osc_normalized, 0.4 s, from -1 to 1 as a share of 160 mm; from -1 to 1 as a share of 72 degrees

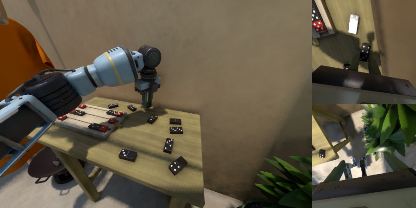R 484 -209 174, 0 0 -100, 0 -100 0, 110. L 706 241 51, 6 11 -99, 92 -39 1, 23. Base. Camera 313 34 297, 80 33 -50, 38 -92 0

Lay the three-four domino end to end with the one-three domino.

[0.000, 0.000, 0.000, 0.000, 0.000, 0.000, -1.00, -0.336, 0.281, 0.046, -0.001, 0.006, 0.107, 0.99, 0.000, 0.000, 0.000]
